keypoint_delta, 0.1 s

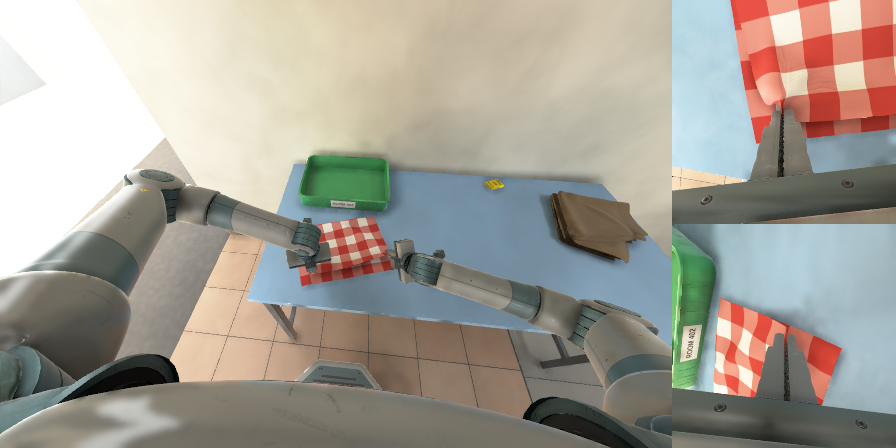R 199 735 430, -15 76 64, 17 65 -74, 2. L -86 732 361, -3 99 16, 98 0 22, 2. Base. Head 5 52. Camera 779, 0 79 61, 100 0 0

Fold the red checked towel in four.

R501508492499493506501500500 L501506492496500501505500503 B500500500
